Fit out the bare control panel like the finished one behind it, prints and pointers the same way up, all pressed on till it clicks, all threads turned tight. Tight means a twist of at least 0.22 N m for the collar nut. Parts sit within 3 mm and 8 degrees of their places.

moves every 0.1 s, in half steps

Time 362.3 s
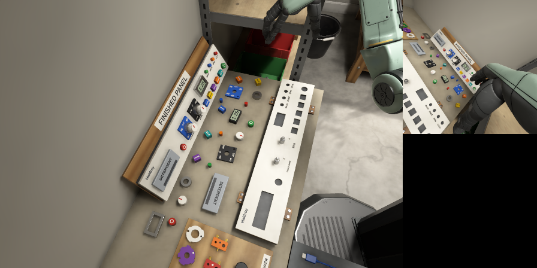C559 R552630407500600500400500502115t519487648i527625649m505626650r484626645e601623344

hold
R490496495
R474492488
R458490482
R448492478
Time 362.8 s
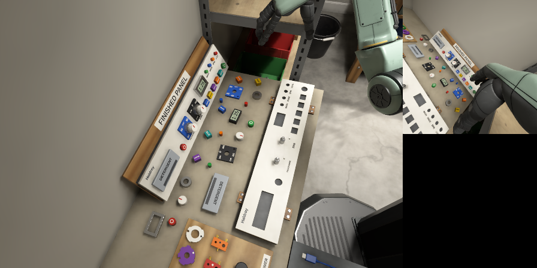C559 R545628404500600500400500502115t519487648i527625649m505626650r484626645e598623344

R453496482
R468498487
R483498492
hold
hold
hold
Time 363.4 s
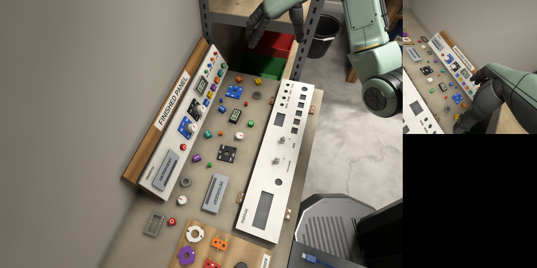C559 R539628401500600500400500502115t519487648i527625649m505626650r484626645e595623343

Rm500498500
Ri497500500m500477498r500488501
Ri495500500m501448482r500451492
Ri493500499m502436455r502430465
Rm502454450r503441438
Rm502480465r504473445
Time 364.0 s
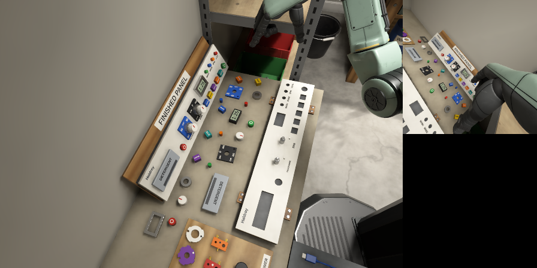C559 R539628401500600500400500502086t519487647i521622649m506562618r484562624e595623343

Rm501496486
Rm500498492r500500491
Ri500501500m500500494
R499494498t500503501i500497500
R497486499500502500500t500507501i500493500
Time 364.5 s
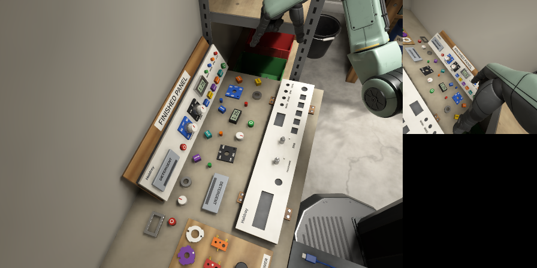C559 R539628401500600500400500502081t520487648i520621650m508552590r487548580e595623343

R494494499500504500500t500510501i500491500
R491516496500506500500t500511500i500491500
R488532496500506500500t500510500i500490500
R488534496500506500500t500510500i500489500
R488534496500506500500t500511500i500489500
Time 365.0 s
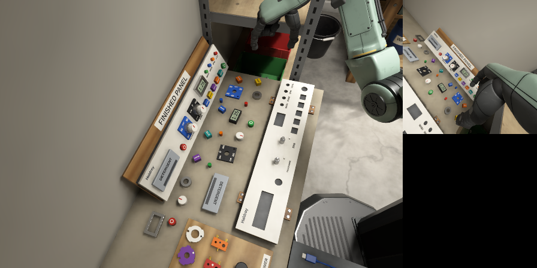C559 R536632400500600500400500507056t520504649i520604650m508553590r487548580e594625340

R488534496501506502500t500511500i500490500
R488534496500506500500t500511500i500490500
R491534496500506500500t500510500i500489500
R491534496501506502500t500510500i500489500
R491534496500506500500t499510500i500489500
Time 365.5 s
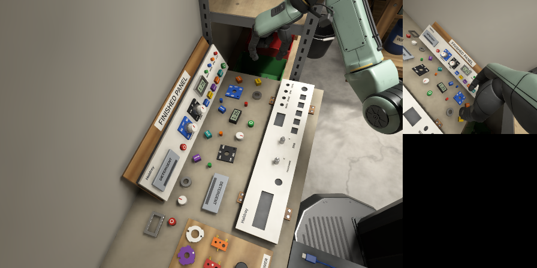C559 R533641399500600500401500513031t520520649i520587650m508553589r487548580e595628334

R489534498502506499500t500510500i500495500
R488534496502508499500t500510500i500495500
R490534495500508500500t501500500
R489532498501506502500t501512497i502482496m500500498r500500498
R488534496501506502500t500501500i500498500m500500501r499500500
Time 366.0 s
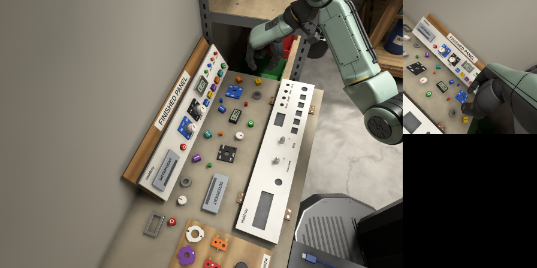C559 R530651399500600500402500519014t520531648i521576650m508553589r487548579e596631329

R490534495500506500500t500503500m500500501r500500501
R491534496500506500500t500504500i500499500m500500501r500500501
R489534498500506500500t502521494i504480493m500500496r500500497
R490534495500506500500t499500500i500502500m500500499r500500499
R491532496501506502500m500500501r500500501
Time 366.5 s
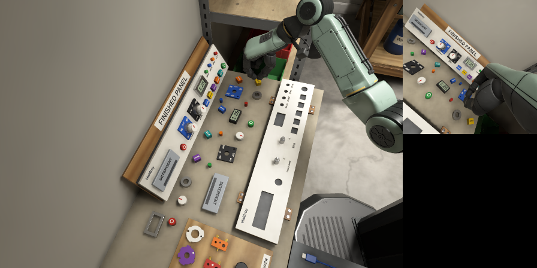C559 R527660397500600499403501525000t521546646i523564646m508553587r486548578e596633325

R489534498501506502500
R488534496502506499500t500496501
R490534495502506499500
R491534496500506500500
R489532498501506502500
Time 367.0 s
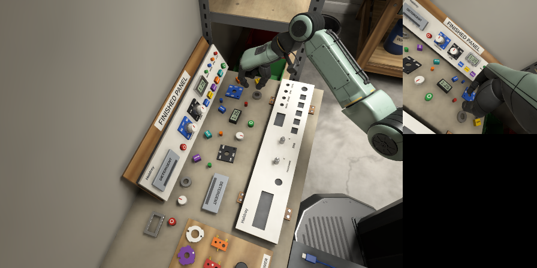C559 R524670397501600500405501531011t519535648i521577650m508553590r486548580e597635321

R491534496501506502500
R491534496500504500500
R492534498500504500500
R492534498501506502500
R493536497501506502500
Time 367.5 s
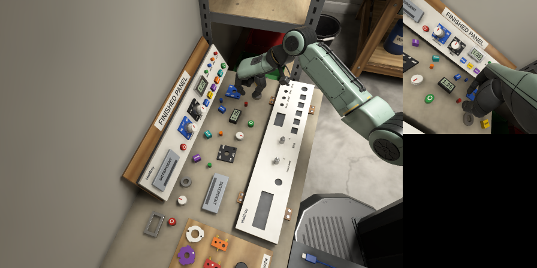C559 R521680396500600499407500536011t519535648i521577650m508553590r486548580e597636318

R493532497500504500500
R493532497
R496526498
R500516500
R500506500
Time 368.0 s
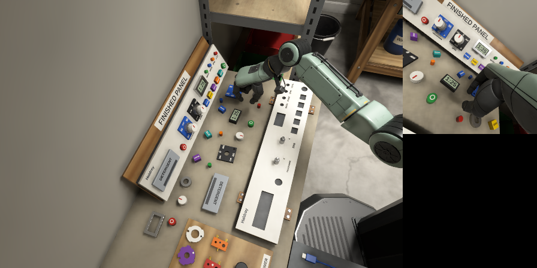C559 R520688396500600499407500537011t519535648i521577650m508553590r486548580e597636317

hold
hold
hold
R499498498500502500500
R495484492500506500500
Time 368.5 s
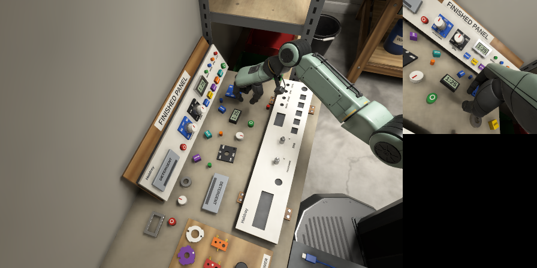C559 R520687395500600499407500538011t519535648i521577650m508553590r486548580e597636317

R487472482502510499500
R469478463502518499500
R453490445500526500500
R446496437500530500500
R445500435500530500500
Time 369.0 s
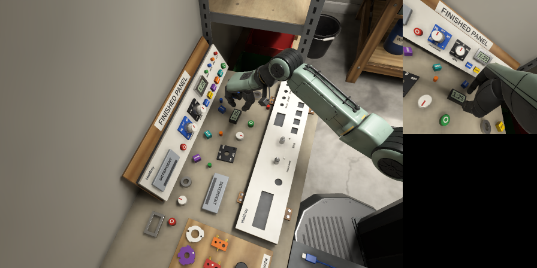C559 R510683384500600500417500555011t519535648i521577650m508553590r486548580e596638309

R448500436501530502500
R449502438501530502500
R452504443500528500500
R459508450500524500500
R470516464498518501500
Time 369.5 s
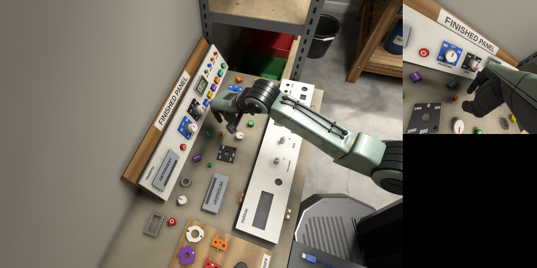C559 R497684368500600501435500576011t519535648i521577650m508553590r486548580e592639302

R482520478498510501500
R492516491500504500500
R499510498
R500504500
hold
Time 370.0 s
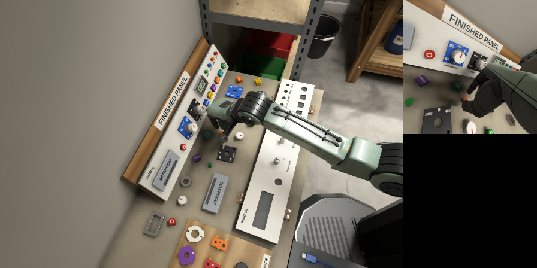C559 R495688365500600500439500579011t519535648i521577650m508553590r486548580e591638301

hold
R502512499
R502524499
R500522500
R500514500t500501500
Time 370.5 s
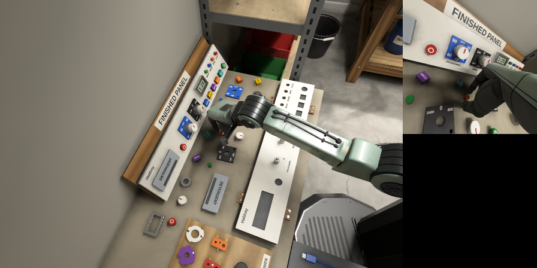C559 R495692365500600500439500579011t519535648i521577650m508553590r486548580e591639301

Rt500505500i500497500
hold
Ri500496500
R500500500t500504500i500496500
hold
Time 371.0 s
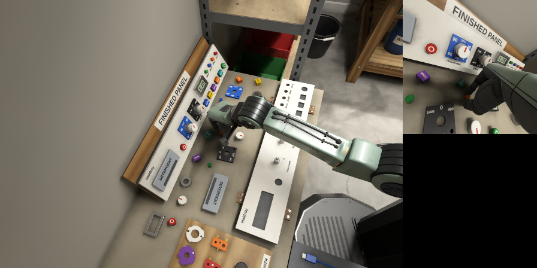C559 R495693365500600500439500579003t520541648i521572650m508553590r486548580e591639301

Rt500503500i500496500
Rt500499500i500499500
Rt500503499i500496499m500500499r500500499
Rt501508497i501493497m500499496r500500496
Rt501510497i501492497
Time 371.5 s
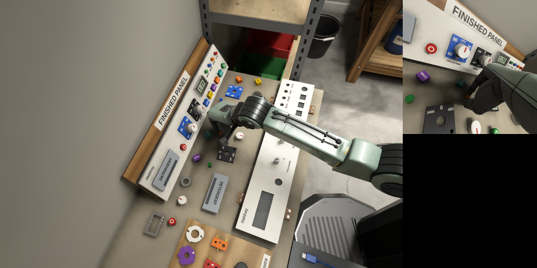C559 R495692365500600500439500579000t520542648i521570650m508552587r486549577e591639301

R500496500m500500496r500500496
R501490502i502492498m500500496r500500497
R507472503i501492498m500500496r500500497
R515458509500496500500m500500496r500501497
R542458525500490500500
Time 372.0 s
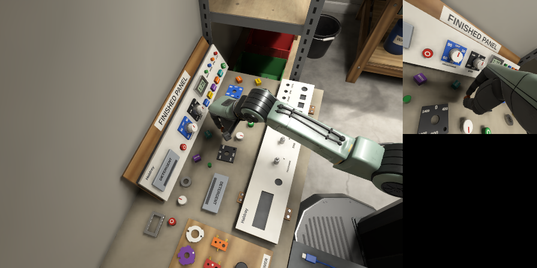C559 R496687366500600500438500578000t520543648i521570650m508552582r486549573e592639301

R570464543500484500500m500500496r500501497
R588478553499480498500
R593490557499478498500m500500497r500501497
R594498559500478500500m500501497r500501497
R591498558500478500500
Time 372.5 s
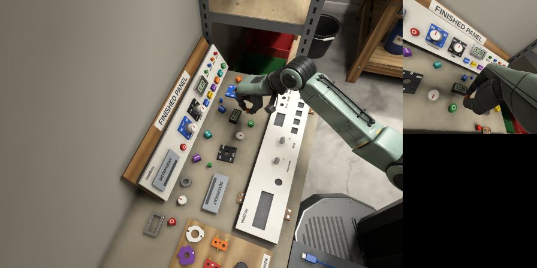C559 R522681382499600500423500563000t520543648i521570650m508553577r486551568e603641302

R593500557499478498500
R596498558499478498500
R595498561502478499500
R594500559502478499500
R584500551499480498500
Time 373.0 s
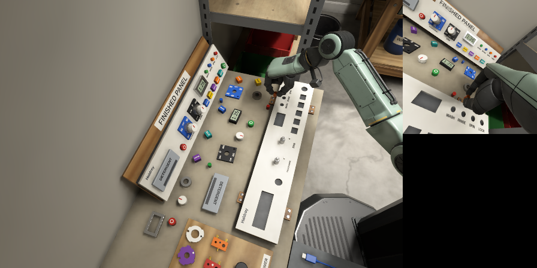C559 R548681398499600500411499546000t520543648i521570650m508554576r486551567e608640309

R570502543499482498500
R548508531501488497500
R528512518501494497500
R513510509
R504508502
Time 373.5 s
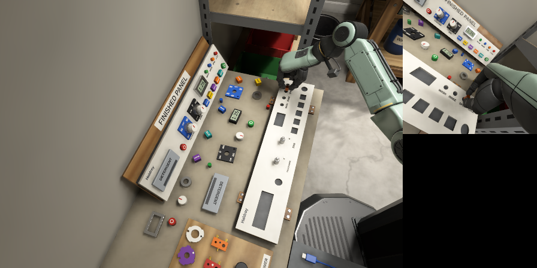C559 R558683404500600500408500538000t520543648i521570650m508554576r486551567e610639315

R499504498500500500500
R499502498
hold
hold
R500500500501500502500
R500500500502500503500
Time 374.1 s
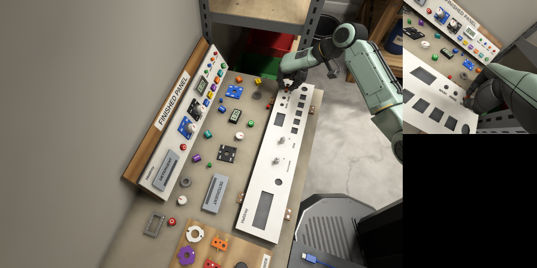C559 R558684404499600500407499538000t520543648i521570650m508554576r486551567e610639315

R500502500502500503500
hold
R500504500
R500504500
R500504500
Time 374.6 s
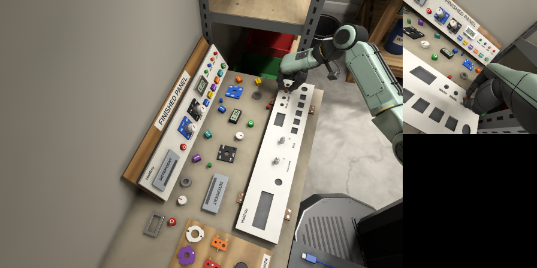C559 R558685404498600501408498538000t520543648i521570650m508554576r486551567e610639314

R500504500
R500506500
hold
R500502500
hold
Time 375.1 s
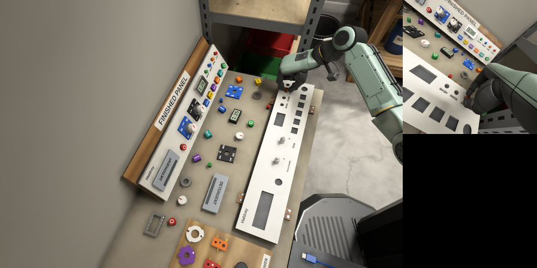C559 R558686404498600501407498538000t520543648i521570650m508554576r486551567e610639314

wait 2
Rt501504499i501496499
Rt501500500i500499500
Rt500499500i500501500
hold
Rt500499500i500501500
